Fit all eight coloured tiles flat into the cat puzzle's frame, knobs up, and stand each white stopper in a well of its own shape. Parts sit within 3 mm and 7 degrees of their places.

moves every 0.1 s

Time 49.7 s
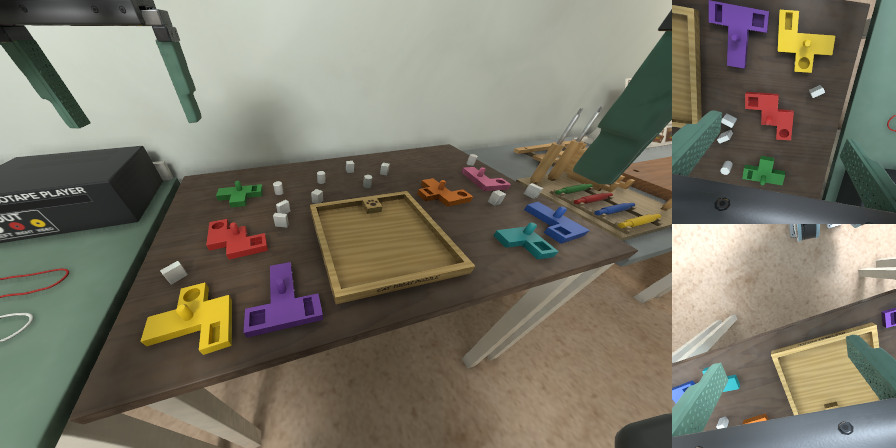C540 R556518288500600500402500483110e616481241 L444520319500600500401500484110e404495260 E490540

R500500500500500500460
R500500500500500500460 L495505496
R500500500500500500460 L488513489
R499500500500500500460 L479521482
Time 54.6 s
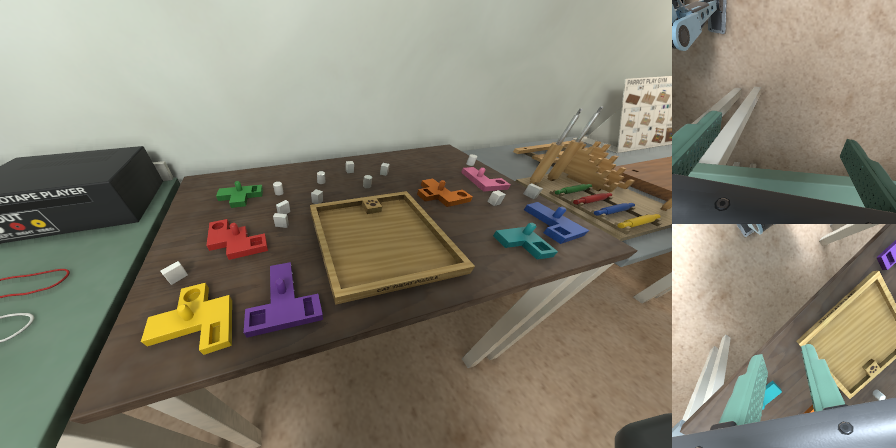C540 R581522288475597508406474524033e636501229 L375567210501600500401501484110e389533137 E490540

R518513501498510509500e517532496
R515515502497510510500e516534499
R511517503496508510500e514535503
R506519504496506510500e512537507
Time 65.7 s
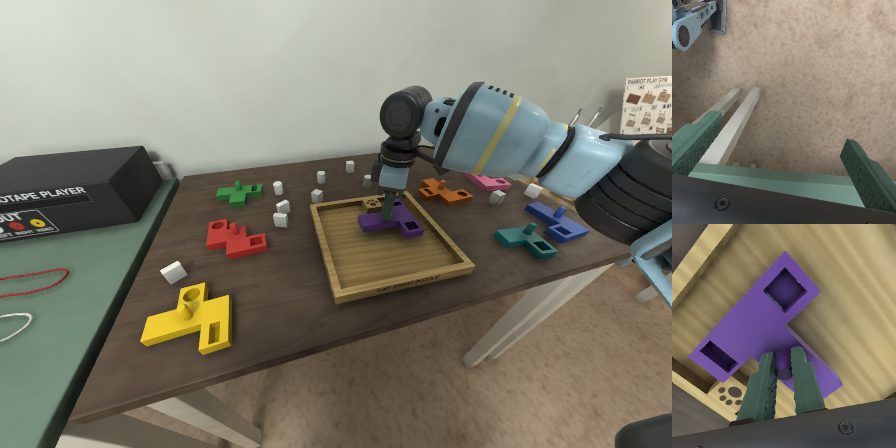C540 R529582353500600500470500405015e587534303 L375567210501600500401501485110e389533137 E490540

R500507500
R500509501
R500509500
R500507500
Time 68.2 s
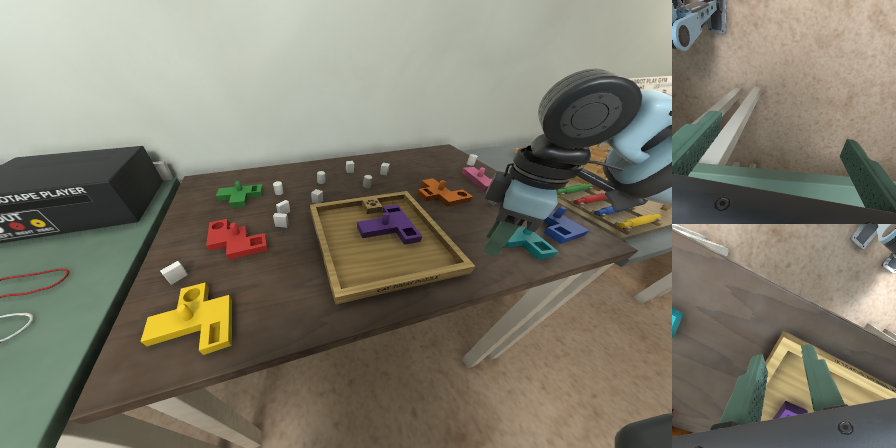C540 R568572320500600501444500417033e630534273 L375567210501600500401501484110e389533137 E490540

R541501466500509500500
R540502466499509500500
R538503468499508500500
R535504471499507500500
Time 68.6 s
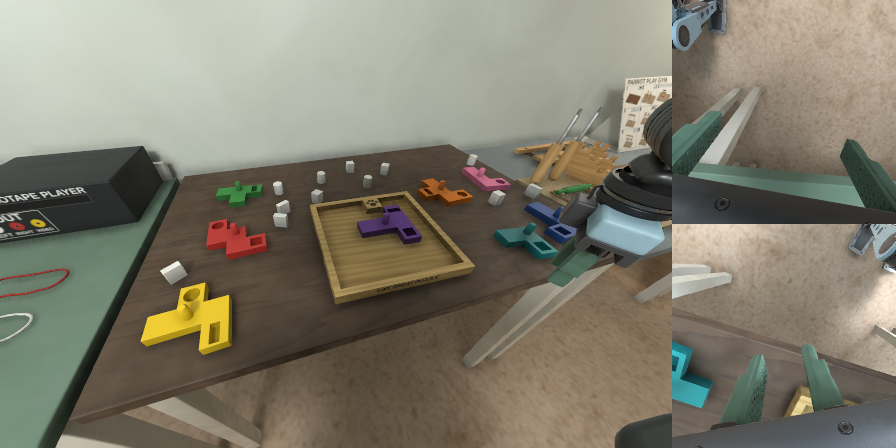C540 R588572304499600501432500427033e642539252 L375567210501600500401501484110e389533137 E490540

R527507477499506500500
R518509485500504500500
R510507492500502499500
R504503497
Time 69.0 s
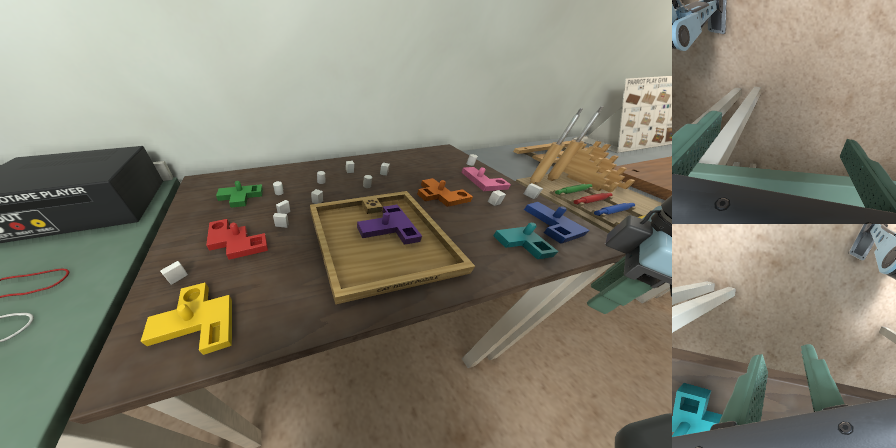C540 R597575296500600501427501431033e646542240 L375567210501600500401501484110e389533137 E490540

hold
hold
R500500500 B502498501
B507494503
B514487506
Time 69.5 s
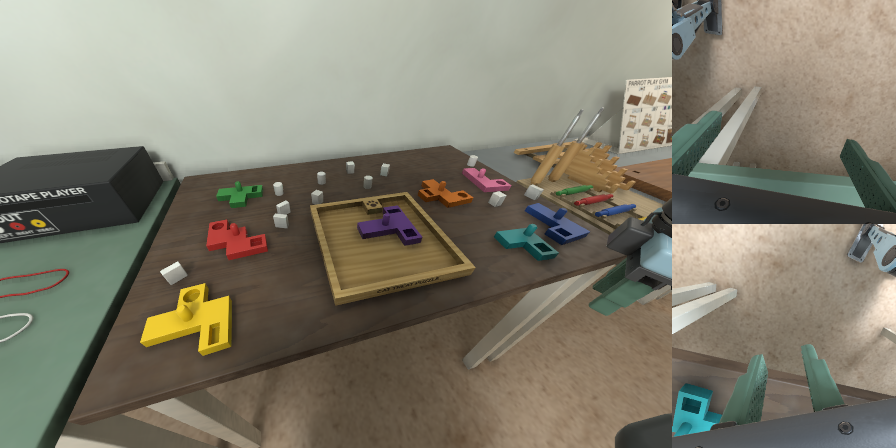C540 R597575296500600501427501431033e646542240 L375567210501600500401501485110e389533137 E490540

B522480509
B528474512
B532471513
B535468514
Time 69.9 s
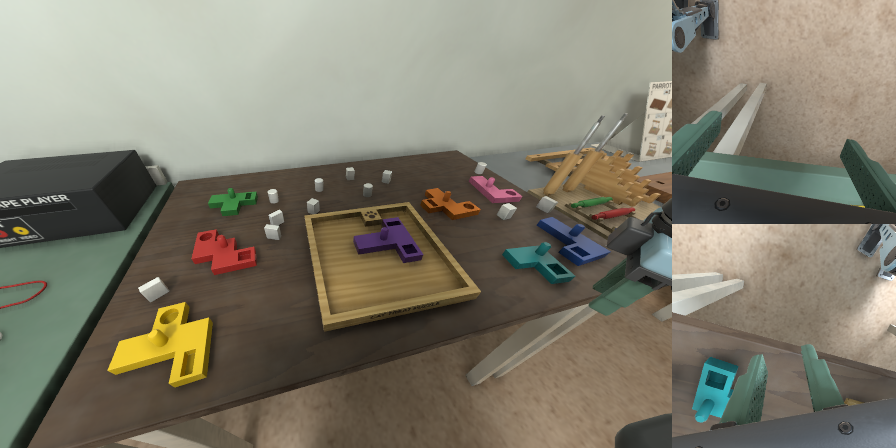C540 R597576296500600501427501431033e646542240 L375567210501600500401501485110e389533137 E490540

B536468515
B535468515
B533470514
B529474512
